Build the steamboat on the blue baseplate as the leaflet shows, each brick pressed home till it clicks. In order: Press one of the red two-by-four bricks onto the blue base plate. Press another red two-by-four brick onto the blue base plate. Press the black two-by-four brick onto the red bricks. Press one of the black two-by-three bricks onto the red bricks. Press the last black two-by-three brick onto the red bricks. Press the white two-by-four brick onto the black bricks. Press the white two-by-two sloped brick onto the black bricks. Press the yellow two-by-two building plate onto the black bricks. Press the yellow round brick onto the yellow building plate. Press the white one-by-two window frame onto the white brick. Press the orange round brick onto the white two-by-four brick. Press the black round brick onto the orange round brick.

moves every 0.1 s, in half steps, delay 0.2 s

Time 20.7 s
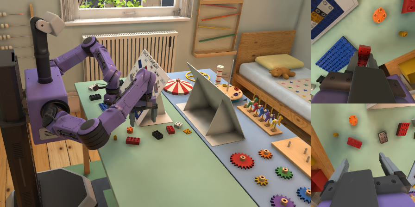C529 R496690543500600500590500543094e454659475 L458708585501600500456500410030e420645660

L497500562502550501500
L496502563502550501500
L495502562500552500500e486534557
L496510561500552500500e487540555
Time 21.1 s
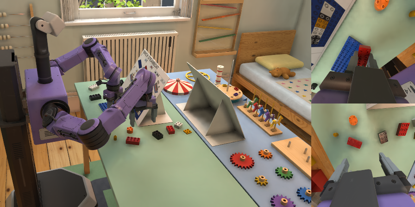C529 R496690543500600500590500543094e454659475 L457708594500600500433500426030e419649669

L497518555500550500500e489544549
L497526540502538501500e494540536
L499532525502526501500
L498530511
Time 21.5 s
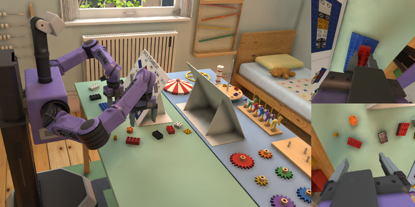C529 R496690543500600500590500543094e454659475 L456709603500600500416500446030e417655677

L500526504
hold
hold
L500504500
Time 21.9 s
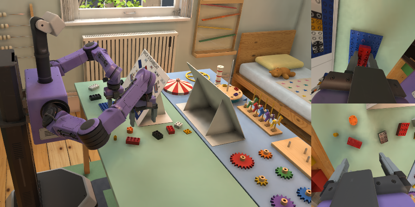C529 R496690543500600500590500543094e454659475 L456713606500600500410500456030e417659680

hold
hold
hold
hold
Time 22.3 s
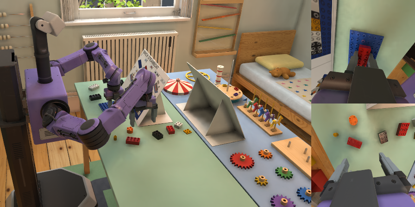C529 R496690543500600500590500543094e454659475 L456714606500600500410500456030e417660680

hold
L498502499
L498504499
L498508499
L500512500
L500516500
L500518500
